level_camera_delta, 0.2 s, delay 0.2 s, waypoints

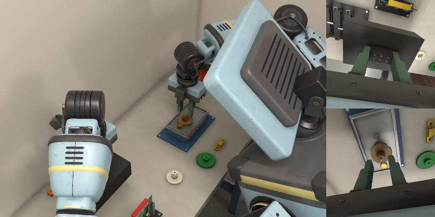R 80 864 885, 0 100 0, 82 0 -57, 30. L -149 741 551, 0 100 1, 57 -1 82, 39. Base. Camera 964, 1 70 72, 100 -1 0

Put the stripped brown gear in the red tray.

R501524500500500500500 L500500500499500499461 B500500500
